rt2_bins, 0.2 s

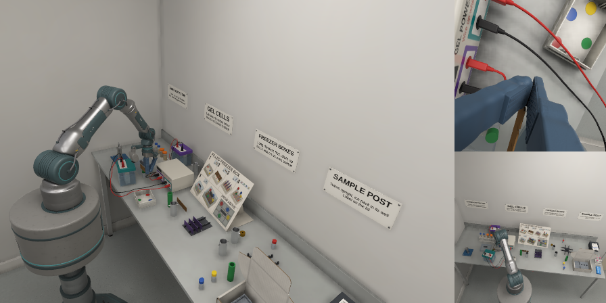R 522 274 964, -8 -17 -98, -99 -10 10, 1. Base. Camera -20 -1203 1920, 55 70 -45, 81 -58 8

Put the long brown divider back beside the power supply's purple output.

0 128 119 110 127 130 127 255 128 128 128
